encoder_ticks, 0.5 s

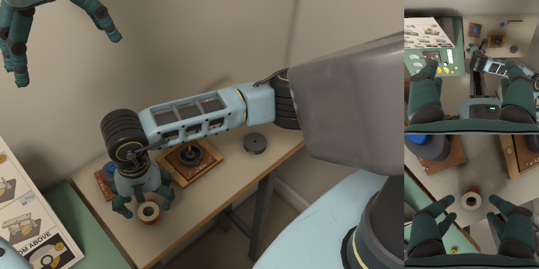R joints 68 4 -79 80 -114 95 10, 440 58 58, 0 -1 -100, -44 -90 1, 58, tips 19 -37 131, 19 38 131, -19 38 131, -19 -38 131. L joints 132 14 -100 58 -55 111 -43, 485 87 446, 0 0 -100, 0 -100 0, 112, tips 19 66 131, 19 -66 131, -19 -66 131, -19 66 131. Torso joints 726. Base. Camera 46 187 765, 51 -36 -78, -62 -78 -4
2817,2090,1149,2964,752,3133,2159,58,19,-37,131,19,38,131,-19,38,131,-19,-38,131,3549,2204,906,2708,1425,3314,1562,112,19,66,131,19,-66,131,-19,-66,131,-19,66,131,726,0,0,2048

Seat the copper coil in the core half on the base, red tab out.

2810,2087,1144,2959,745,3122,2162,58,18,-37,131,19,38,131,-19,38,131,-19,-38,131,3549,2204,906,2708,1425,3313,1562,112,19,66,131,19,-66,131,-19,-66,131,-19,66,131,726,0,0,2048
